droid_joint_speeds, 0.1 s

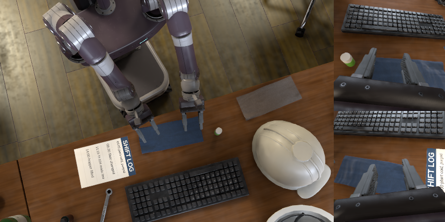R joints -14 3 38 105 34 -16 155, 536 -110 122, 74 2 -67, 2 -100 0, 52. L joints -9 18 29 99 149 24 21, 593 56 124, 75 -33 -57, -40 -91 0, 52. Torso joints 614. Camera 724 -134 1418, -18 10 -98, 50 87 -1

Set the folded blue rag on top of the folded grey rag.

[-0.03, -0.01, 0.01, 0.00, 0.09, -0.01, -0.06, 0.45, 0.00, 0.02, -0.02, 0.01, 0.01, 0.01, -0.01, 0.44, -0.090]
